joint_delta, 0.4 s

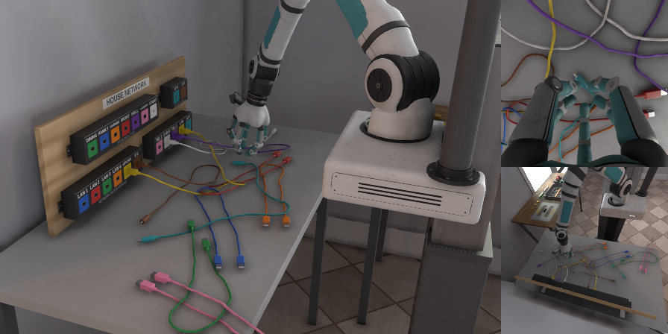R joints 40 43 106 21 24 116, 507 -321 57, 21 2 -98, -97 -9 -21, 31, tips 0 -23 147, 22 -7 147, 14 19 146, -14 19 146, -22 -7 147. Torso joints 731. Base. Camera -9 1155 707, 29 -86 -41, -94 -33 3

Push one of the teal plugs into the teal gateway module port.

R469567420365555601501t500500500i500501500m500500500r500500500l500500500 B500500500
